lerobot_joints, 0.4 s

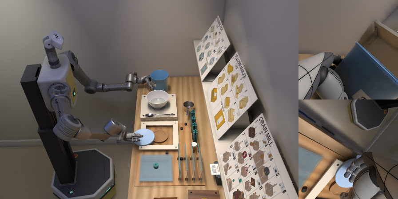R joints 81 96 -127 132 5 -18 -54, 532 -367 116, 93 5 -37, -36 46 -82, 34, tips 14 24 134, 25 76 135, 6 73 135, -11 75 132. L joints 12 19 -13 91 -4 -21 108, 739 258 64, 69 -69 -23, -71 -70 0, 104, tips 8 13 130, 25 -123 128, 7 -122 130, -11 -119 129. Torso joints 773. Base. Camera 520 -1622 1432, 6 78 -63, 99 -12 -6
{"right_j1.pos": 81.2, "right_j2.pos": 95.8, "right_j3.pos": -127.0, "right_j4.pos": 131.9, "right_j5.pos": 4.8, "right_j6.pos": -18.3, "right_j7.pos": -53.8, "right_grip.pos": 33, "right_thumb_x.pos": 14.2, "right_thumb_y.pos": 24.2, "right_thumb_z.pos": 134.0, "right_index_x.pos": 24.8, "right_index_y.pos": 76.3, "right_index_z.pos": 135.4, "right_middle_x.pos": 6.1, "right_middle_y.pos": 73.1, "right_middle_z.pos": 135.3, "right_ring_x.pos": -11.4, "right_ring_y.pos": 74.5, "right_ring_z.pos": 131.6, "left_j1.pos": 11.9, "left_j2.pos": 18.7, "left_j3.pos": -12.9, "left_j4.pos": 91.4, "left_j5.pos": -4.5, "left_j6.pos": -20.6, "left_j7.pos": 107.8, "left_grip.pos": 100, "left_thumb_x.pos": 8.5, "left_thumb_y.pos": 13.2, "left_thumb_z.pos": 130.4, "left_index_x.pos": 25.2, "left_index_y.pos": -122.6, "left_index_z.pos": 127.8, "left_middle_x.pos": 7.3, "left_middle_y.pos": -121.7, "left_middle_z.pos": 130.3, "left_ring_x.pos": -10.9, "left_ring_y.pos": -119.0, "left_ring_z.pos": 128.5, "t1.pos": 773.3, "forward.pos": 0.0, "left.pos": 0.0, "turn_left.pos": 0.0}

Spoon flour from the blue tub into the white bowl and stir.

{"right_j1.pos": 91.6, "right_j2.pos": 85.9, "right_j3.pos": -125.3, "right_j4.pos": 131.0, "right_j5.pos": 40.2, "right_j6.pos": -24.6, "right_j7.pos": -58.1, "right_grip.pos": 19, "right_thumb_x.pos": 15.6, "right_thumb_y.pos": 30.6, "right_thumb_z.pos": 134.1, "right_index_x.pos": 24.8, "right_index_y.pos": 67.9, "right_index_z.pos": 135.5, "right_middle_x.pos": 6.1, "right_middle_y.pos": 67.5, "right_middle_z.pos": 135.3, "right_ring_x.pos": -11.4, "right_ring_y.pos": 68.2, "right_ring_z.pos": 131.6, "left_j1.pos": 11.8, "left_j2.pos": 19.0, "left_j3.pos": -13.2, "left_j4.pos": 91.3, "left_j5.pos": -5.1, "left_j6.pos": -20.3, "left_j7.pos": 108.6, "left_grip.pos": 100, "left_thumb_x.pos": 0.4, "left_thumb_y.pos": -13.5, "left_thumb_z.pos": 131.3, "left_index_x.pos": 25.2, "left_index_y.pos": -102.6, "left_index_z.pos": 132.8, "left_middle_x.pos": 7.2, "left_middle_y.pos": -108.0, "left_middle_z.pos": 132.9, "left_ring_x.pos": -10.8, "left_ring_y.pos": -109.0, "left_ring_z.pos": 131.6, "t1.pos": 773.6, "forward.pos": 0.0, "left.pos": 0.0, "turn_left.pos": 0.0}
